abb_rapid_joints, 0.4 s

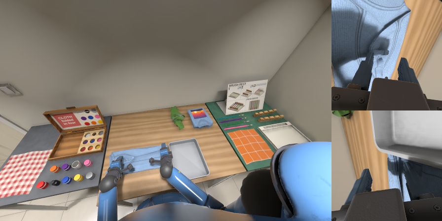R joints -41 -16 108 -43 -59 139, 445 -68 59, 78 -8 -61, -62 -12 -78, 61. L joints 7 -29 121 6 -48 82, 409 236 60, 70 0 -72, 72 1 70, 47. Torso joints 720. Base. Camera 108 -14 845, 67 -12 -74, -18 -98 0
T_ROB_R: MoveAbsJ [-41.2,-16.3,107.9,-42.5,-58.6,138.6], vmax, fine, tool0;
T_ROB_R: g_MoveTo 60.7;
T_ROB_L: MoveAbsJ [6.6,-28.9,120.5,6.1,-47.9,81.7], vmax, fine, tool0;
T_ROB_L: g_MoveTo 46.8;
Set_torso [719.8];
Set_base [0.0,0.0,0.0];

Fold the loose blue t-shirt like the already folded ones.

T_ROB_R: MoveAbsJ [-44.6,-18.7,111.0,-43.7,-61.6,140.8], vmax, fine, tool0;
T_ROB_L: MoveAbsJ [6.9,-29.9,125.0,5.0,-55.5,82.2], vmax, fine, tool0;
